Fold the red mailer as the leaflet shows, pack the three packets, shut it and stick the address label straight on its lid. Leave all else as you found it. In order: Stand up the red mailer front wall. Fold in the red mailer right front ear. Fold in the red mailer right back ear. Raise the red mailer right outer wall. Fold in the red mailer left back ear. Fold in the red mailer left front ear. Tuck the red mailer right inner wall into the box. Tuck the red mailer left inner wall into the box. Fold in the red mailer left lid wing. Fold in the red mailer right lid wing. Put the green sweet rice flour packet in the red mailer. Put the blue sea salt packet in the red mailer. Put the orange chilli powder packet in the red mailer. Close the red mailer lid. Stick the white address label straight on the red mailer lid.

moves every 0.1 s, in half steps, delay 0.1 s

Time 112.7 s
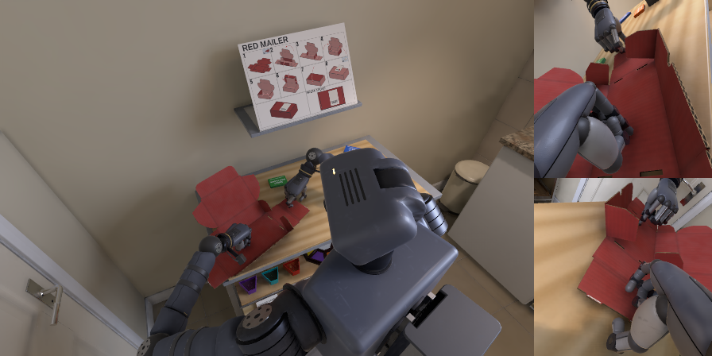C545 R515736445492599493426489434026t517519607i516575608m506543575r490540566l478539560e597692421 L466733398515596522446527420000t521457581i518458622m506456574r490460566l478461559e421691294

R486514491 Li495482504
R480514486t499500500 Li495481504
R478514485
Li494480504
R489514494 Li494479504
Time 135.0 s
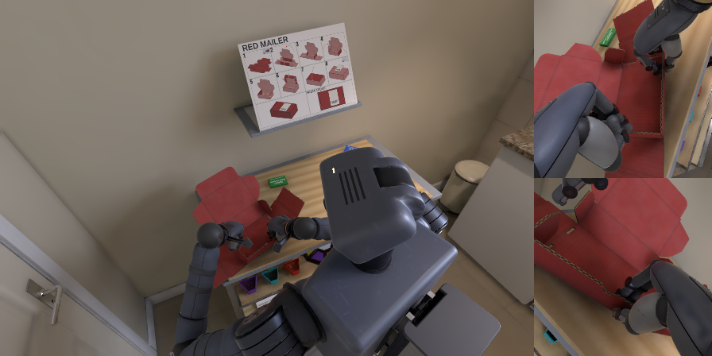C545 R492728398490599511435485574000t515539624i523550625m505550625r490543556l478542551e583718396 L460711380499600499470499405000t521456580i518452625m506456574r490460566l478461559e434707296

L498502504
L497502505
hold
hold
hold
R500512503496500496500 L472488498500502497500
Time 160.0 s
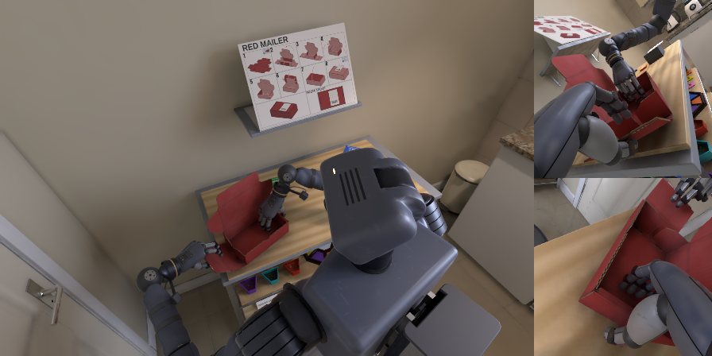C545 R492731418507600507425509435060t515509625i521583626m504585625r488585622l472587609e581694421 L440717374544581539439558446030t515477624i524432626m506432625r490460566l479461559e442714282

L536478538488500513500t500496500
L535484536488500513500
L535488536488500513500
L533492535488500511500t501497499
Rm500501501 L520486522494500505500
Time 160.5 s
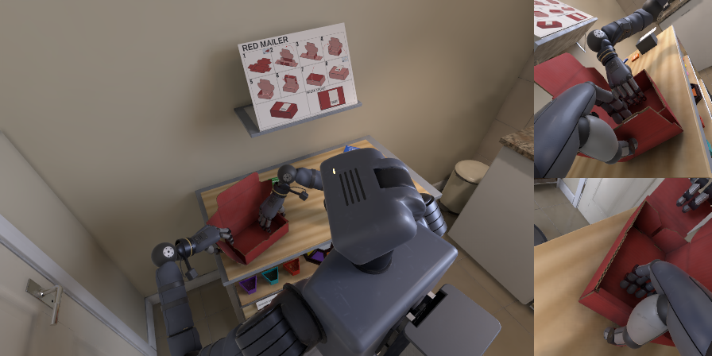C545 R492731418507600507425509435061t515509625i521587625m504585625r488585622l472587609e581694421 L450712382533590529432544441029t515476625i524432626m506432625r490460566l479461559e438711289

Ri500506500 L496466501503500497500
L468450475508500491500
Ri500503500 L441452451511500485500t500496499
L419470433512500484500
Ri500502501 L404494419512500487500t500498500
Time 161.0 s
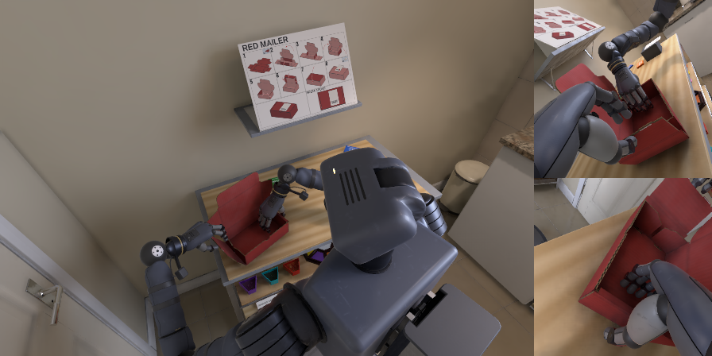C545 R492731418506600506425509435062t515509625i521588625m504585625r488585622l472587609e581694421 L445702379536588532434548442026t516473624i524432626m506432625r490460566l479461559e435709288

Ri500501501m499501501 L415508428509500489500t500502501
Ri500501501 L453508462505500493500
Ri500500501 Lt500503500
hold
Ri500499500
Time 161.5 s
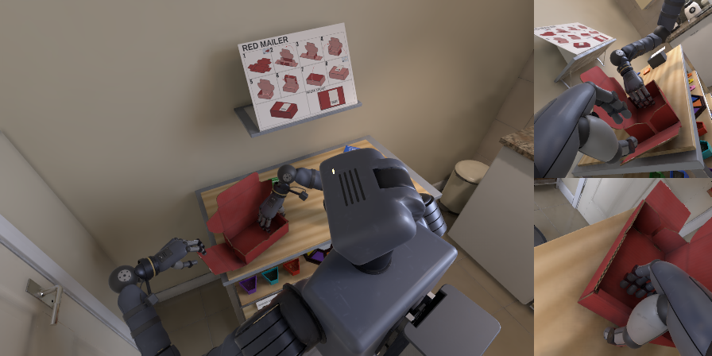C545 R492731418506600506425509435061t515509625i521587626m504584626r488585622l472587609e581694421 L430701365543582538439557446027t515474624i524432626m506432625r490460566l479461559e434707279

hold
Ri500498500
Ri500498500 L498504504
hold
Ri500497501m500503501
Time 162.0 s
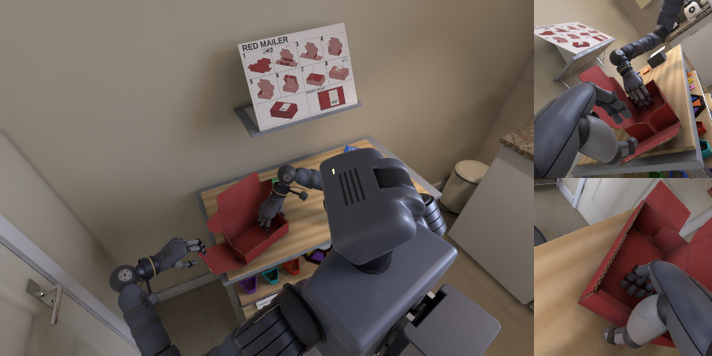C545 R492731418506600506425509435061t515509625i521587625m504583625r488585622l472587609e581694421 L430702365543582538438557446028t515475624i524432626m506432625r490460566l479461559e434707279

Ri500497501
Ri500496501
Ri500496500 L496504501
Ri500495500 L488530489497488503500
Rm500504500 L479558479494474505500
L473572470493468507500
Ri500494500 L475572472494468505500
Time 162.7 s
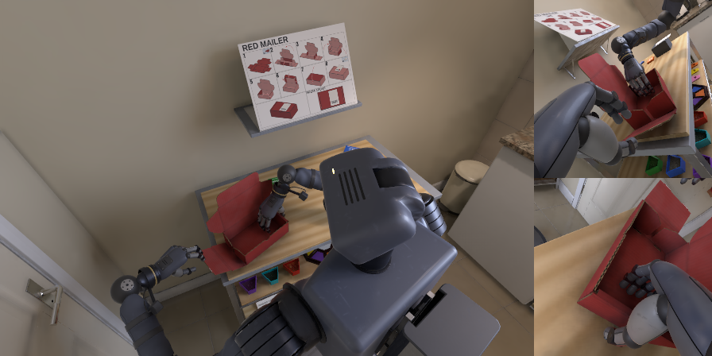C545 R492731418506600506425509435061t515509625i521586625m504584625r488585622l472587609e581694421 L427710362536584540444554437028t515475624i524432626m506432625r490460566l479461559e437709274

L491562487497478503500
L507548505500488500500
Ri500494501m500504501 L515538516501494499500
Ri500493501 L517534519503496497500
L532516530509498495500
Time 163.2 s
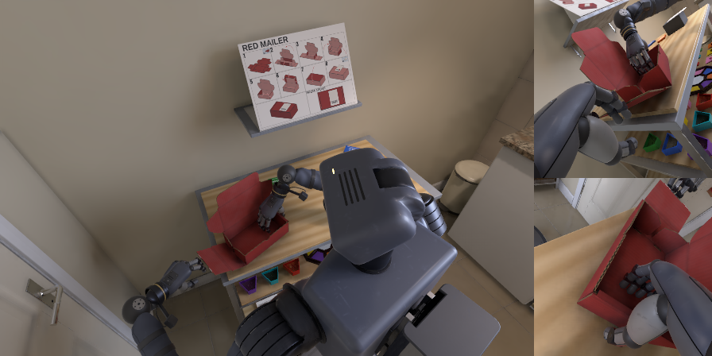C545 R492731418506600506425509435061t515509625i521586625m504584625r488585622l472587609e581694421 L427723361529585545454553429028t515475624i524432626m506432625r490460566l479461559e446714266

L546496542512500492500
Ri500493500 L543490539513500491500
Ri500493500 L529494530513500491500
Ri500492500 L523486525512508492500
L522472531512518492500m501499501
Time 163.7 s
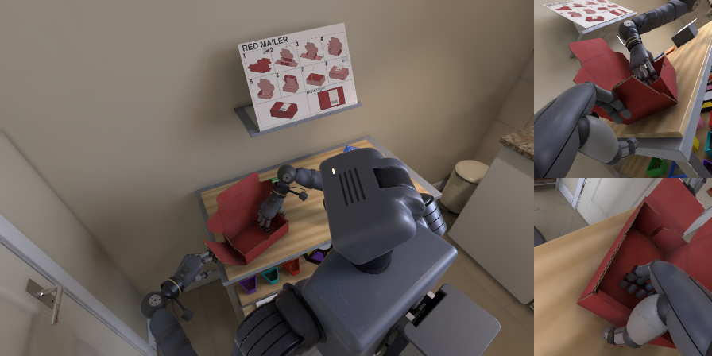C545 R492731417506600506425509435061t515509625i521586625m504585625r488585622l472587609e581694421 L436722369535577554458564436028t515475624i524432626m506432625r490460566l479461559e453719270

L527466537512524492500
L533470543510524491500m501499500
L538476546508526491500
Ri499492500 L540482548506526492500
Ri499491500m499503501 L536490543500518500500
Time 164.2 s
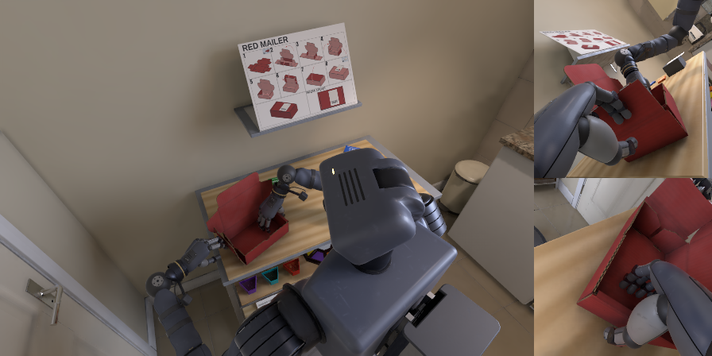C545 R492731417506600506425509435061t515509625i521585625m504585625r488585622l472587609e581694421 L445714379552568551451573452028t515475624i524432626m507432625r490460566l479461559e450719282

L530496534494506508500
L527500527485500519500m499499501
L525500526476500527500
Ri500491500 L523504525468500533500m499499500
L523508525467500538500i500498501m500499500
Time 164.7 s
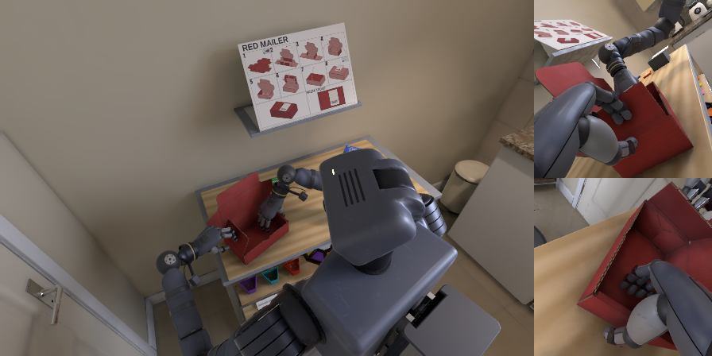C545 R492731417506600506425509435060t515509625i520585625m503584625r488585622l472587609e581694421 L453713386544581539439559447027t515475624i523434625m506432625r490460566l479461559e446717290

L519514521465500539500
Rm501504501 L512518516467498538500i500497500
L506522510471498534500i501497500
L504526507476500527500i501497500
L501532507480500520500i501500500
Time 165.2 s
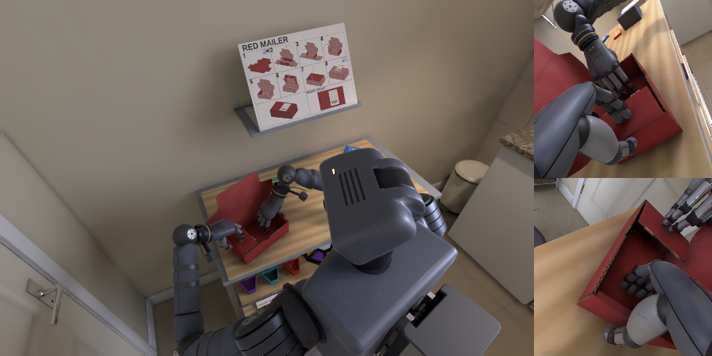C545 R492731417506600506425509435060t515509625i521585625m504584625r488585622l472587609e581694421 L455718388513598513426518435029t515475624i524431625m506430625r490460566l479461559e436709298

L500534506488500513500i500501500m500501500
L500534503493500507500
L499534501
Ri500495500 L499524501i499501500
Rm500502501 L499512501500500500500m500502500
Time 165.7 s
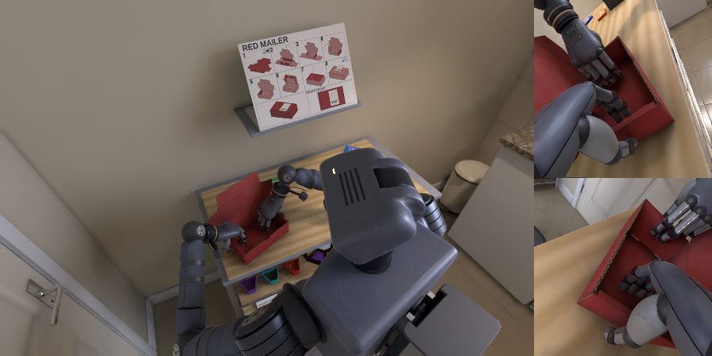C545 R492731418506600507425509435059t515509625i521581625m504585625r488585622l472587609e581694421 L456725388505600504425507434029t515475624i524431626m506430625r490460566l479461559e436708301

Ri501497500
Ri501498500
R507522505i501499500m500501501 Lt500498501m500501500
Rm499501501 L497504503494500505500t500497501
Ri501500500 L500506503488500513500t500496500m499500500
Ri500501500 L500506503483500517500t500494500m499500500
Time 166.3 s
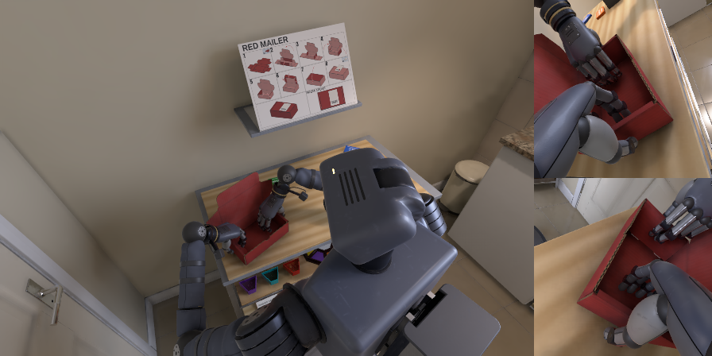C545 R492731418506600507424509435059t515509625i521581625m505585625r488585622l472587609e581694421 L456726388503600503425505434028t515474625i523431626m506431625r490460566l479461559e436708301

L499508501483500517500m501500500
Ri500502501m499500502 L497506503485500516500t500496500m501500500
Ri501502501 L499506501488500513500t500495500
Ri501503501 L499506501491500511500i500501500
Rm499499501 Lt500495500
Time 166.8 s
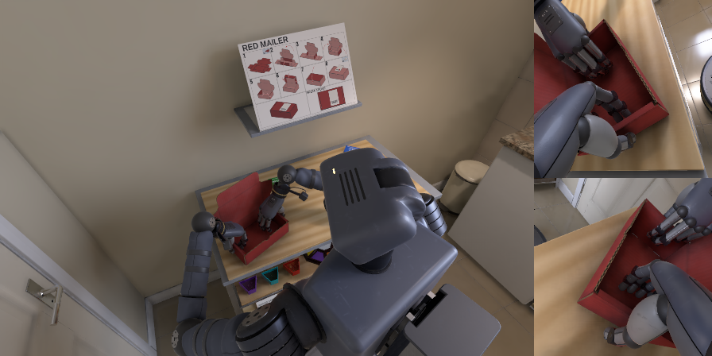C545 R492731418506600507425509435059t515509625i521581625m504586625r488585622l472587609e581694421 L455726388488599490426485435021t515467625i523431626m507430625r490460566l479461559e434705307

Ri501504500 L496508501497500503500t501488496i500507498m499507498r500500499
Ri501505500m499498501 Lt502475489i499515496m499514495r500500497l500500497
Lt505464480i498521493m499520492
Ri501506500m499497501 L496506501r500500497
Lr500500497l501499498
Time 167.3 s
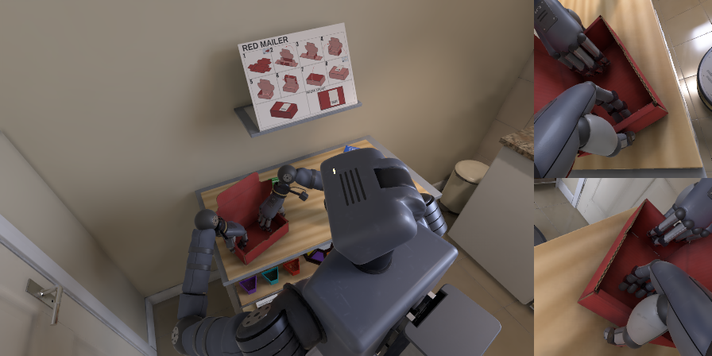C545 R492731418506600507425509435059t515509625i521581625m504586625r488585622l472587609e581694421 L455727388485598488426481435017t515464624i524433625m506431625r490460563l479460557e434704308

Ri502507500 Lt504467482i497515495m499515494l501499498
Rm499497501 Li498509497m499507497r500499497l500499498
Ri501508500 Ll500500498
L499502501508500491500m500507497r500499497l500500498
L494502500517500480500i499510496m500508497l500499498
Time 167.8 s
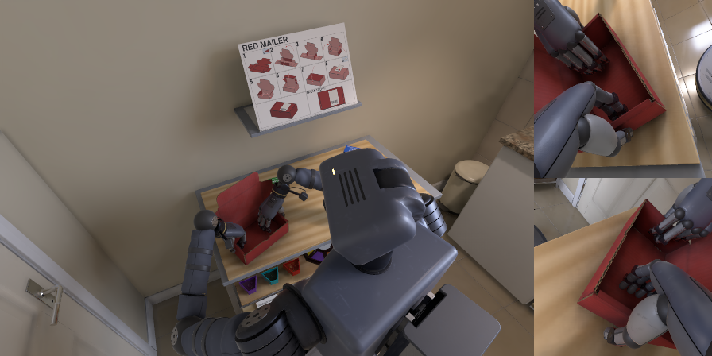C545 R492731417506600507425509435060t515509625i521583625m504585625r488585622l472587609e581694421 L454727387485598487426480435004t515459622i523440623m506440622r490459559l479459554e434704308

L493500498520500474500
Rm500497502 L493500498521500473500t504472484i499511496r500499498l500499498
L492498497521500476500t504469483i498514495m500512495
Ri501505501m500496502 L490496495521498476500
L490496495518498476500
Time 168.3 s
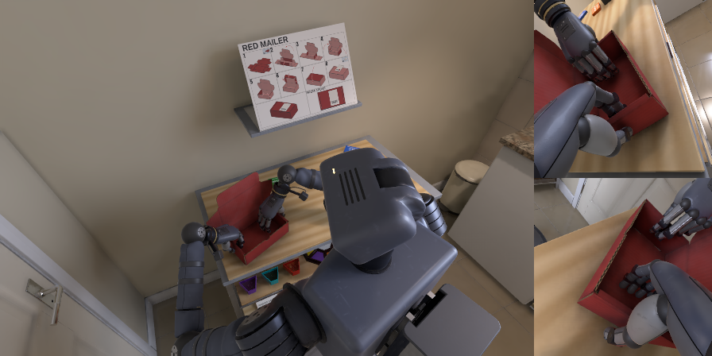C545 R492731418506600507425509435061t515509625i521586625m504586625r488585622l472587609e581694421 L454727387504600504424505435004t515458622i523439624m506439623r490456557l478458551e435708299

Ri500504500m500495501 L489494496517498477500i498515494m499513494
Ri500503500 L490494498514498482500t504469483i498516494m499514493
L490494498511498485500i498517493
L490492498508498488500
hold
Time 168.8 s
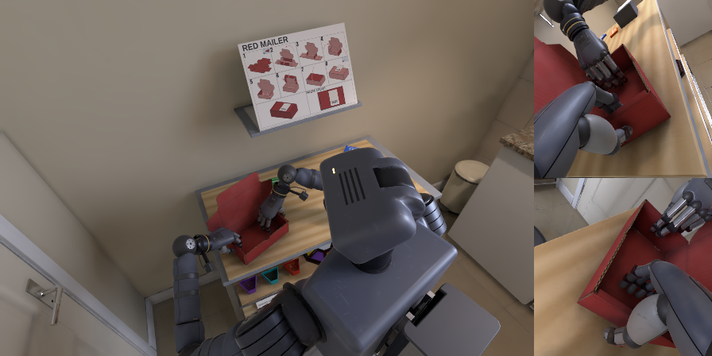C545 R492731418506600506425509435061t515509625i522586626m504586626r488585622l472587609e581694421 L454727386519597517426526437003t516457622i523438625m507438625r490456557l478458551e438711292

Ri499502500m500494501 Li497518493m498516492
Rm500494500 L494492500500498497500
hold
Rm500494500 Lt504471485i498520492m500518491
Ri499501500 L493494501500498500500t504473485i499519492m501517491
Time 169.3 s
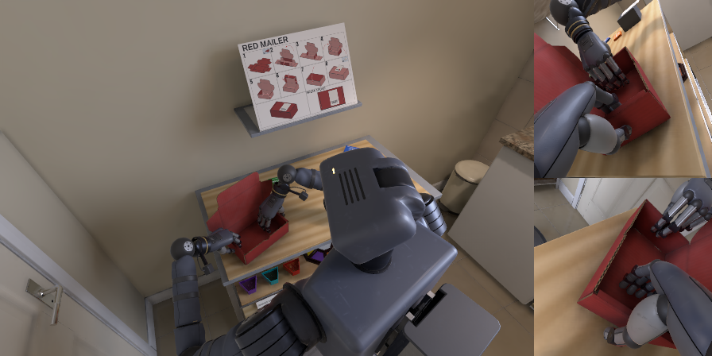C545 R492731418506600506425509435060t515509625i521586626m504582626r488585622l472587609e581694421 L454726386521596519428528437003t515456622i522437625m505437625r490457556l478458551e439712292

Rm499500500 L497500503491500511500t504476488i499517493m501515492
Ri499499500m500501500 L502506506477500526500t503478489i498516494m499514493
Rm500502500 L504514507473500529500t502479490i497515494m498513493
Ri500499500m500503500 L502524506474500525500t501481491
Ri500498501m500504500 L501534504482500516500i498514495
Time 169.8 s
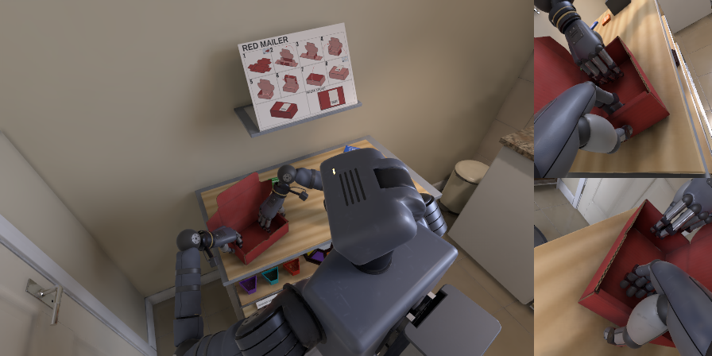C545 R492731417506600506425509435059t515509625i521586625m504580625r488585622l472587609e581694421 L453727386507599508425511434004t516456622i523437625m506437625r491458553l478458550e436708296

Rm500504500 L498542504t503479490i499512496m499511495
Ri501497501m500504500 L496542501t503479490
L496542501r499499502
Ri502497500m500501500 L496542501
Ri502496500 L496542501490500498500
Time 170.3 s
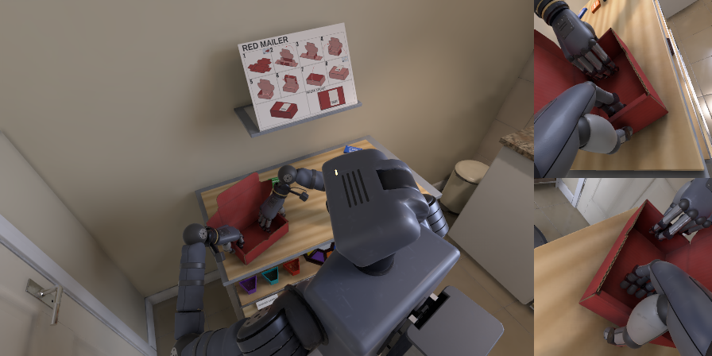C545 R492731417506600507424509435061t515509625i520586625m504585625r488585622l472587609e581694421 L454727387499600504425502434004t515457623i524439625m506438624r490457554l478458551e435707299

hold
hold
Ri502495501 L498526504t501487495i499506498m500506498r500500501
L502510506t500498499i500501500m500501500
Rm500500501 L502502509492500499500t500501500i500499500m500499500r500500499
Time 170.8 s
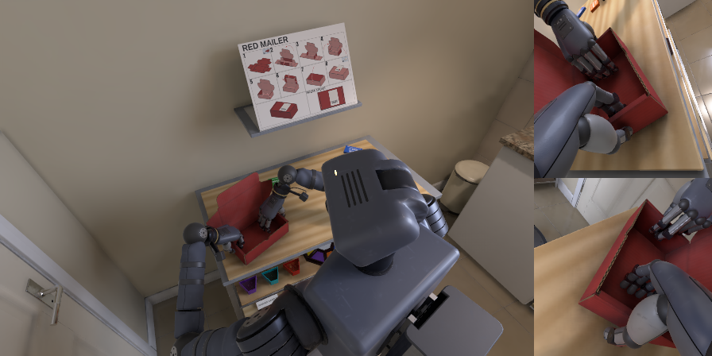C545 R492731417506600507424509435061t515509625i521586625m504584625r488585622l472587609e581694421 L454727387499600502425501434005t515458623i523438625m506438624r490457554l478458551e435707299

Ri501495501 L502492506494500502500t500502500i500497500m500497500r500500499
L500472503494500505500t500502500i500496500m500496500
L500456503493500507500t500508500i500494500m500493500r500501502l500501501
L500468503494500505500t500513501i500494501m500494501r500502506l501503503
L500488503t500512501i500498501m500498501r500501505l500501504
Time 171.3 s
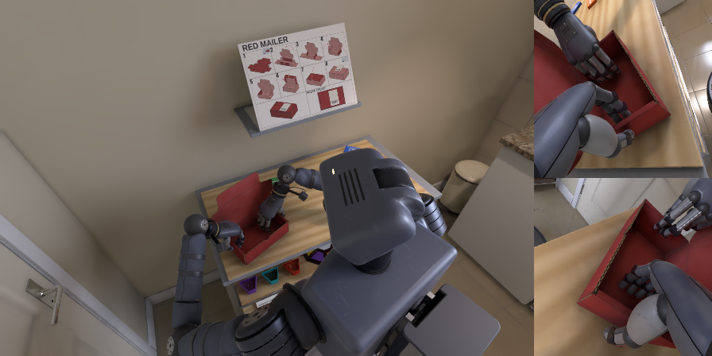C545 R492731418506600506424509435060t515509625i522585626m504584625r488585622l472587609e581694421 L454721387495600496425494434018t515465623i524433625m506432624r490458555l478459551e433704304

Ri500495500m500501500 Lr500501507l501501503
Ri499495500 Li500501500l501501505
Lt500502500r500500502
Li500499500r500500502l500500504
Lr500500502l500500502
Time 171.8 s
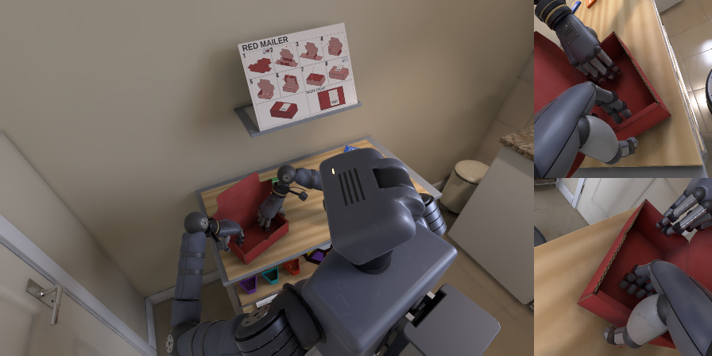C545 R492731417506600506425509435060t515509625i521585625m504584625r488585622l472587609e581694421 L454720386495600496425493434029t515475624i524431626m506431625r490459563l479461558e432703305

Ri499494501 L501502504m500499500
Lr500500502
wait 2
Lt500501500i500498500
Ri500494500m500499500 Lt500509502i500489502m500494502r500500503l500500501
Lt500521502i499480502m500482502r499499525l501502514
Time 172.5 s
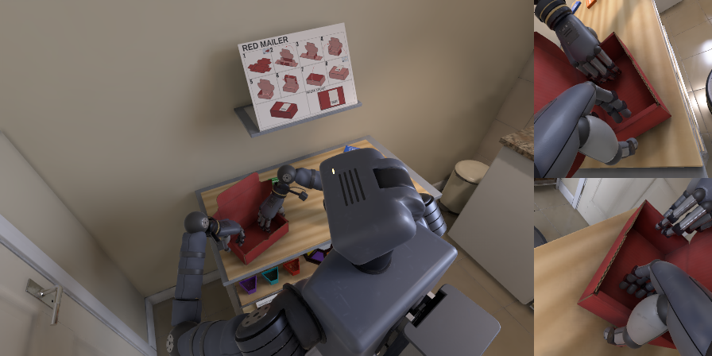C545 R492731417506600506425509435060t515509625i521584626m504585625r488585622l472587609e581694421 L454720387495600496425493434032t515476624i524429626m506430625r490459566l479461560e432703305

Lt500530499i498471499m499474501r497474550l499490538
Lt500527497i498475497m498473499r496441549l494458546
Lm498481498r499442527l492438527
Ri500495500 Lr498449508l495451504
Lr501481498l499475493
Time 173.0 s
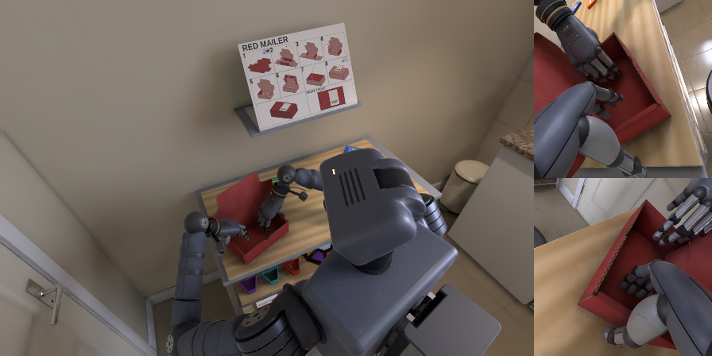C545 R492731417506600506425509435060t515509625i521584626m504584625r488585622l472587609e581694421 L454720386495600496425493434096t515511623i522396625m504396626r487405623l472412609e432703305

Ll500489495
Rm500501500 L499480501503496497500t500488502i500508501m500508500r501510500l500519504e504502502
L500442500506486492500t500484502i500512501m500512500r500512500l500506503
L501422499510472491500t500486501m500512500r500512500l500503502
Rm499500500 L503426500515460492500t500491499i500505498m500512500r500512500l501503501
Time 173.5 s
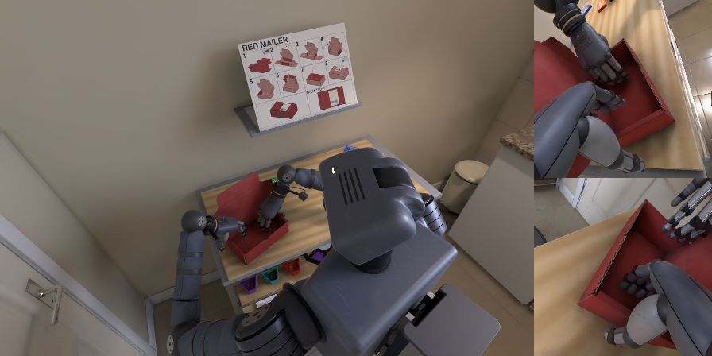C545 R492731417506600506425509435060t515509625i521584625m504585625r488585622l472587609e581694421 L454712386498600499430498429079t515499625i521407627m504404625r488404622l472408608e433703305

L507434502514452495500t500492499i500506499m500512500r500512500l501516502
L510434505513450494500t500489500i500510500m500512500r500512500l500516501
L511432506513450494500t500488500i500511500m500512500r500512500l500512500
Rm500500501 L511430509513452497500t500489500i500511500m500512500r500512500l500505500
L512430508513452497500t500491500i500512500m500507500r500505500l500504500
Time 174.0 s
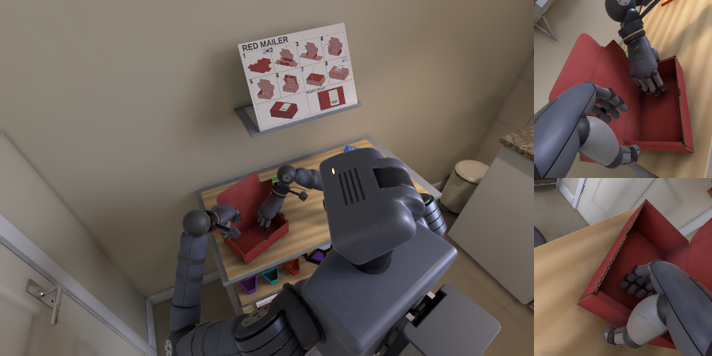C545 R492731417506600506425509435060t515509625i521584625m504584625r488585622l472587609e581694421 L457693387501599513467512406047t515483624i521420626m504423625r488423622l472425609e432703304

L512430508514450495500t500498500i500506500m500505500r500505500e506490543
L509434510514450495500t500497500i500505500m500503500l500502500
L507438517512450495500i500503499e491466553
L505446527511450498500t501489498i500507499m500503499e474444549
L499456541513450502500t500498500i500502500m500501500e476436551
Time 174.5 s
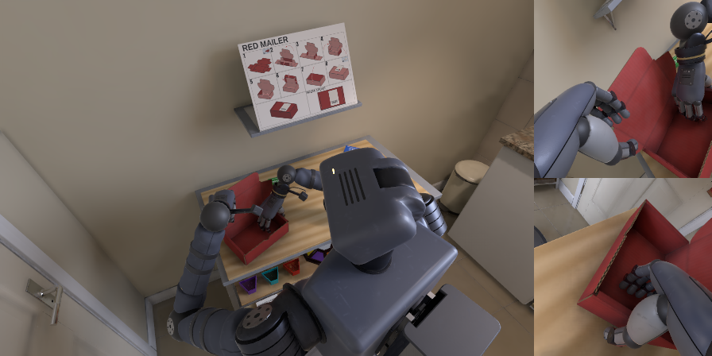C545 R492731417506600506425509435060t515509625i521584625m504584625r488585622l472587609e581694421 L459675390496597525512525404031t515476624i521431625m504430625r488430622l472428609e432698315

Rm501501501 L494468553512450505500t500501500i500499500e496450559
L492474563512452505500
L492478569512452505500
L489480572512450508500
L491486556509460508500
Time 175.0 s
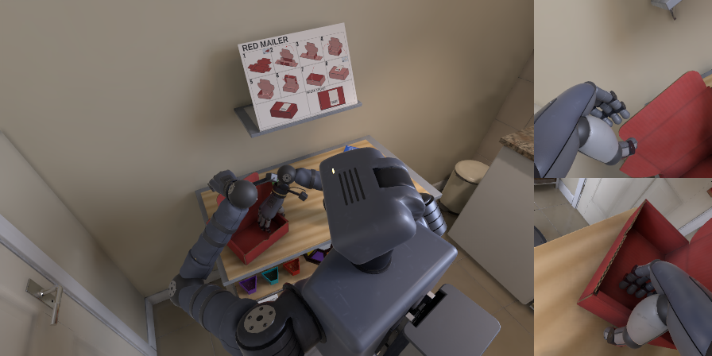C545 R492731417506600506425509435060t515509625i521584625m504584625r488585622l472587609e581694421 L457667404479593530551537422029t515475624i521431625m504431625r488430622l472428609e432686331

L497494530
Ri499494501
Ri499494500 L497502503501500499500
hold
Ri499495500m500501500
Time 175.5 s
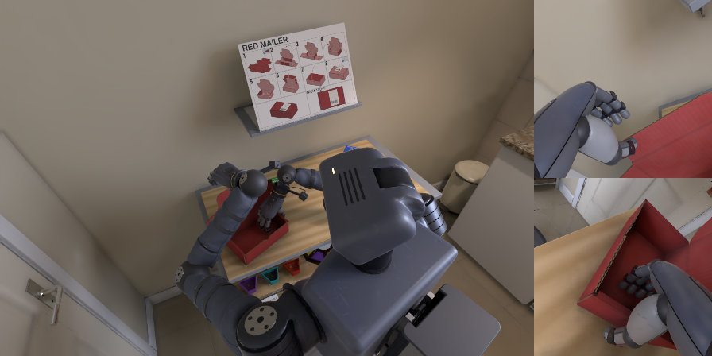C545 R492731417506600506425509435060t515509625i521584626m504584625r488585622l472587609e581694421 L456665409473591531560541432029t515475624i521431625m504431625r488430622l472428609e436682339

L497514508496500498500
L489534515491500492500
Ri499494500 L486552518489500491500
L489558512
L497544505
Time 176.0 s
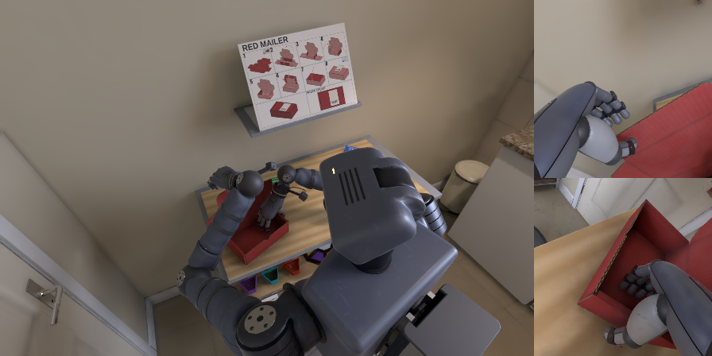C545 R492731417506600506425509435060t515509625i521584625m504584625r488585622l472587609e581694421 L454672411477594526562534429029t515475624i521431625m504431625r488430622l472428609e437685337

L500522503
hold
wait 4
L497500505
hold
hold
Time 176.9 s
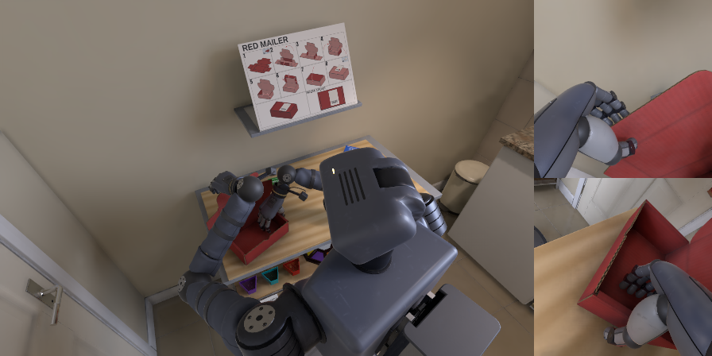C545 R492731417506600506425509435060t515509625i521584625m504584625r488585622l472587609e581694421 L454676411477594526562534429029t515475624i521431625m504431625r488430622l472428609e437688335

Rm501501501
hold
Lt500497500i500503500m500504500r500504500l500504500
Lt500496500i500504500m500505500r500505500l500505500
Lt500496500m500505500r500505500l500505500
Lt500496500i500504500m500505500r500505500l500505500
Lt500497500i500504500m500505500r500505500l500505500
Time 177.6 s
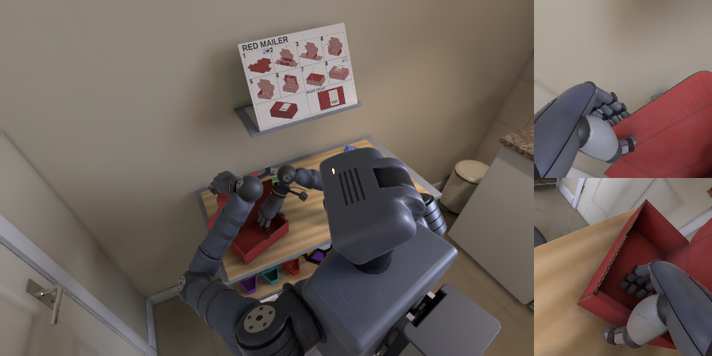C545 R492731417506600506425509435060t515509625i521584625m504584625r488585622l472587609e581694421 L454676412477594526562534429021t515471624i521435625m504436625r488435622l472434609e437688335

Lt500497500i500504500m500506500r500505500l500505500
Lt500497500i500504500m500506500r500505500l500505500
Lt500496500i500504500m500506499r500505500l500505500
Lt500496500i500504500m500506499r500506500l501505500
Lt500496500i500504500m500505500r500506500l501506500
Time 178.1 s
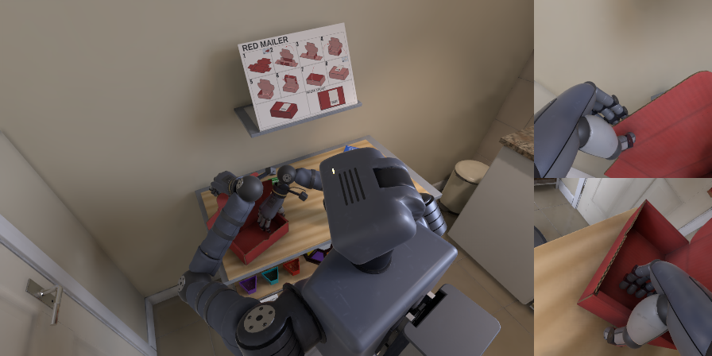C545 R492731417506600506425509435060t515509625i521584625m504584625r488585622l472587609e581694421 L454676412477594526562534429008t515466624i521441625m504446625r488443622l472442609e437688335

Lt500496500i500504500r500505500
Lt500501500i500505500m500499500l500501500
Li500505500r500501499
Lt500492498i500502499m500503499r500502499l500501500
Lt502477492i499508496m501507497r500504498l500502499
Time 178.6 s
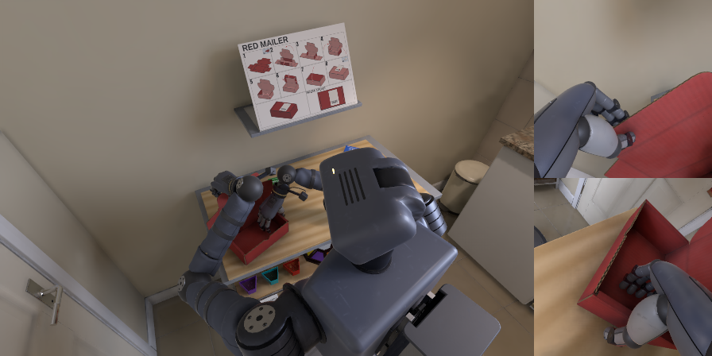C545 R492731417506600506425509435060t515509625i521584625m504584625r488585622l472587609e581694421 L454676412477594526562534429003t515466624i521448625m504447625r488448622l472445609e437688335

Ri499495501 Lt504465483i498514492m501511495r501505498
Lt505463480i498517491m501511494r501506497l501503499
Lt505464481r501507497l502503499
Rm500501501
Lm500511494
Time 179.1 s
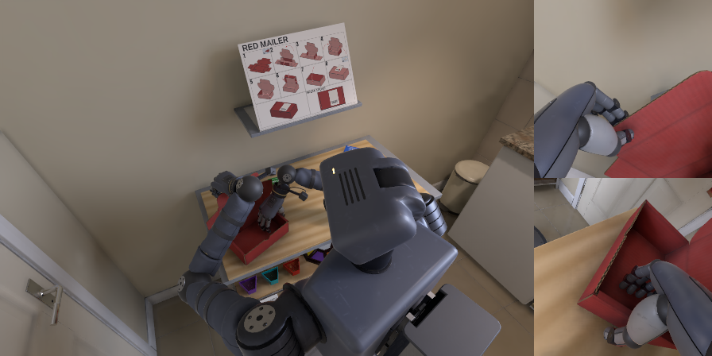C545 R492731417506600506425509435060t515509625i521584626m504585626r488585622l472587609e581694421 L454676411477594526562534429000t515462624i521449624m505449625r487448622l471446609e437688335

Li497515492
Ri499495500
hold
hold
Rm500502500 L503504500507498505500
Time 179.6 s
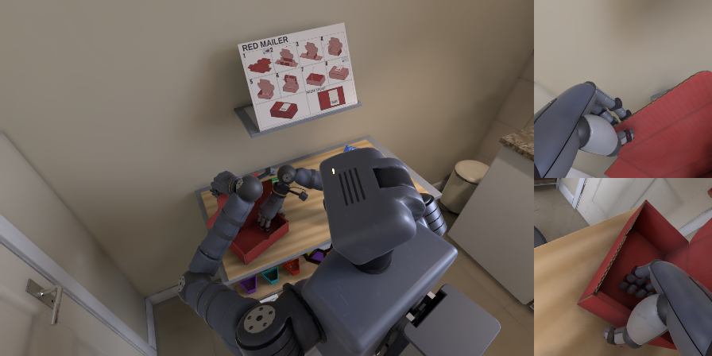C545 R492731417506600506425509435060t515509625i521584626m504584626r488585622l472587609e581694421 L454676411477594526562534429000t516462624i525450624m502450625r487449622l472447609e437688334

Ri500495499 L507508496512498511500
L509514495522500518500
L507522496528500526500e485522459
Rm499501501 L500532503534498529500e483524451
L494544511536498532500i495516492m503511494r502507497
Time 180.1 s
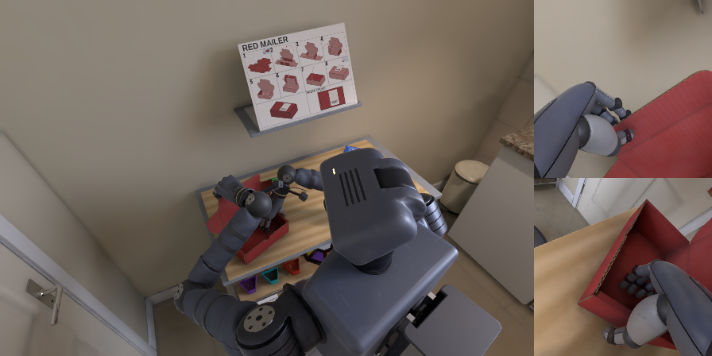C545 R492731417506600507425509435060t515509625i521584625m504584625r488585622l472587609e581694421 L455677410463583542554556437000t516462624i525450624m502450625r487448622l472446609e435691329

Ri500495501 L489554515536498532500i495514493m503510495r501506497l501502499
L489560515535498530500t505465481i496516492
Rm500501501 L492560509539498535500e500532449
L496558504544500538500e503528458
L501554501542500535500e508524469
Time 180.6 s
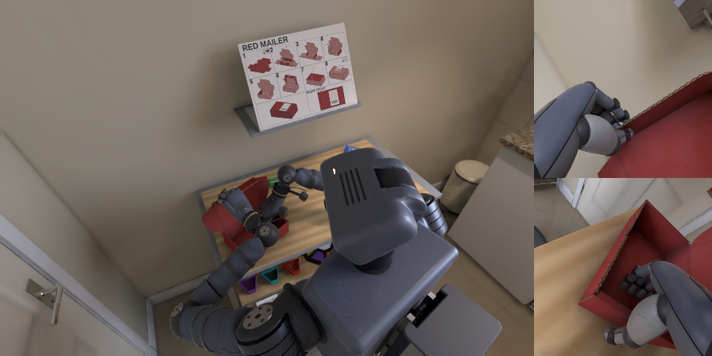C545 R492731417506600506425509435060t515509625i520584625m504585625r488585622l472587609e581694421 L454685412441547566531588464000t516460623i522449624m502448625r487448622l472448608e433699316

Ri501495501 L500550503534500529500
Ri501495500 L500546506526500523500m503512494r501504498
L500540506517502517500
L503516500500502500500
L507490496481500482500
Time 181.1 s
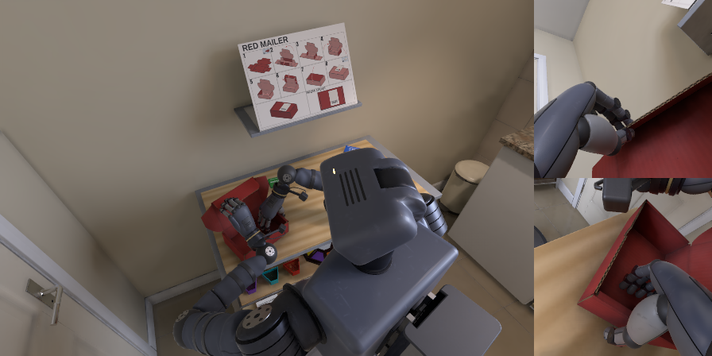C545 R492731417506600506425509435060t515509625i521584625m504584625r488585622l472587609e581694421 L453691412434513574508599490000t517461624i523448625m505447626r487448621l472448608e435703312

L510474494469500471500
L512468492464500468500e494490511
L513468491464502468500e497488521
Ri501496501 L513472491468502470500e501490526
L510484496480500480500e506496519
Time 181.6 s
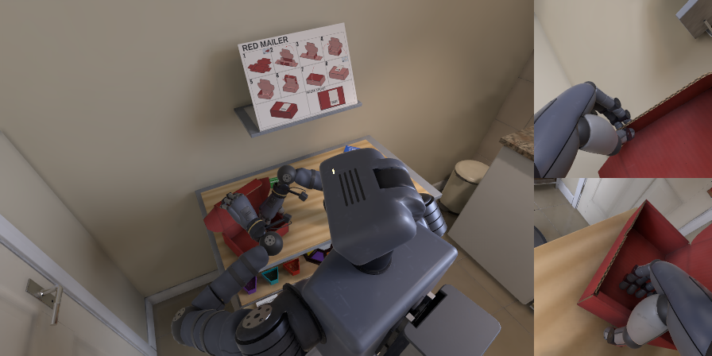C545 R492731417506600506425509435059t515509625i521584625m504584625r488585622l472587609e581694421 L457684408442547566531588464000t517461624i523449624m506448625r487449621l472448608e434701314

hold
L500502506499500499500
L500504506
Lt502473487i497512494m499510495r501503499
Ri500497500 Lt500490496i499504498m499503498r500501500
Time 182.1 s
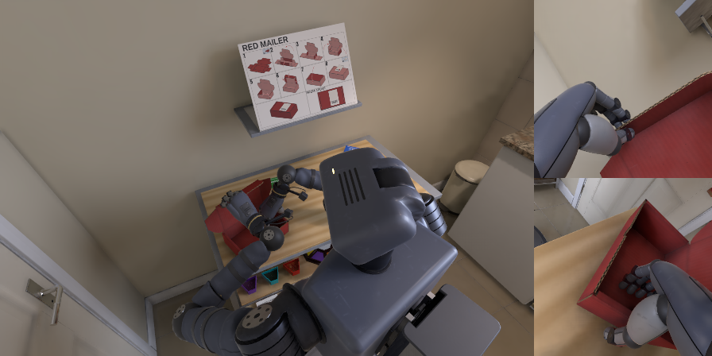C545 R492731417506600506425509435060t515509625i521584626m504584625r488585622l472587609e581694421 L458682407445554563536584459000t517461624i523449624m506449625r487448621l472448608e434700316

Lt500501500i501499500m501499500r500499500l500499500
Lt500502500i501498500m501498500r500498500l500498500
Lt500503500i501497500m501497500r500496500l500496500
L500504506t500503500i500496500m501496500r500495500l500495500
Lt500511500i500487501m500486500r500489500l499489501
Lt499518500i500480501m499481500r500480500l500484501
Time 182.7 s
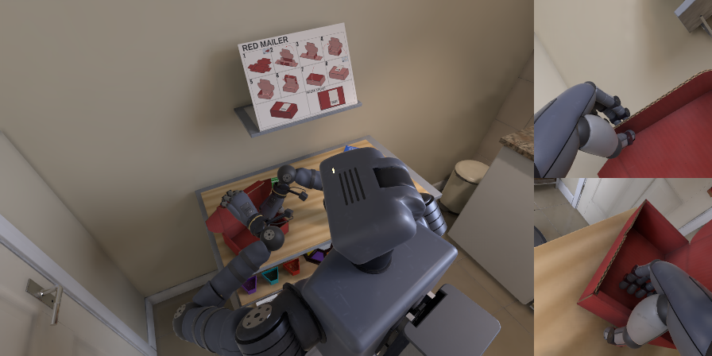C545 R492731417506600506425509435060t515509625i521584625m504585625r488585622l472587609e581694421 L458682407445554563536584459005t516465624i523445624m506445625r487444622l472444608e434701316

Lt499516501i499482501m498486500l499485501
Lt499510500i498489500m498489500r500489500l500487500
Lr500495500l501491500
Ri499496500
Lm500499500
